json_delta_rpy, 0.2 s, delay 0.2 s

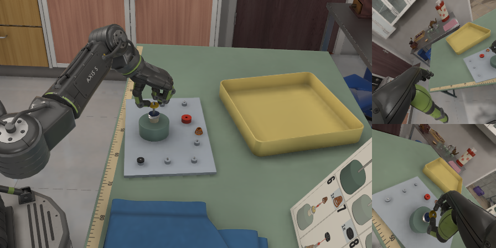R 506 -275 91, 1 0 -100, 100 2 1, 9, tips 17 29 107, 18 62 109, 6 45 63, -10 43 56, -22 42 51. L 425 36 321, 0 0 -100, -100 0 0, 96, tips 15 12 123, 21 -106 124, 4 -106 125, -13 -107 122, -28 -104 102. Base. Camera 242 -1106 674, 31 75 -59, 93 -36 4

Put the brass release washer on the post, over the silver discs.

{"right": {"position": {"x": 0.6, "y": 0.3, "z": -0.9}, "grip": 0.00}, "left": {"position": {"x": 0.3, "y": -0.1, "z": -0.1}}}
